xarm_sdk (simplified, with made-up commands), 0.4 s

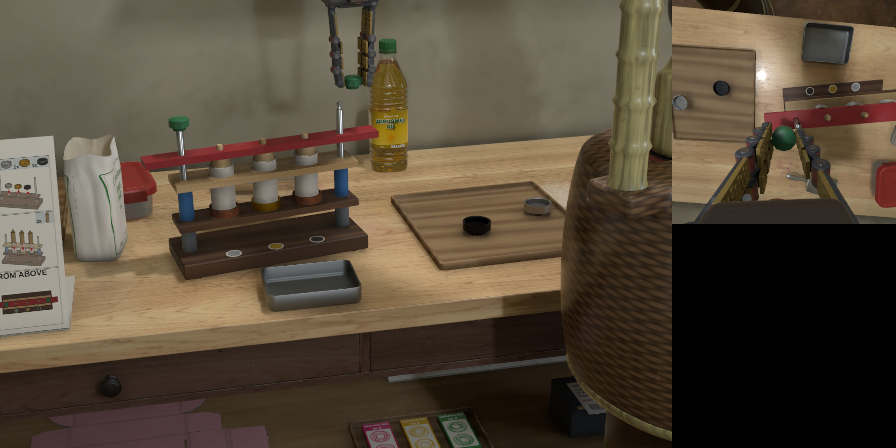R 623 219 304, -1 0 -100, 17 99 0, 32. Camera -885 1019 742, 82 -42 -39, -46 -89 -3
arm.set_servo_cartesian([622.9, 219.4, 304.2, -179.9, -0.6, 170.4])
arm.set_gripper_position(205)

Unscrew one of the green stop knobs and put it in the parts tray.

arm.set_servo_cartesian([612.9, 154.8, 253.5, -179.2, -0.3, 123.7])
arm.set_gripper_position(154)
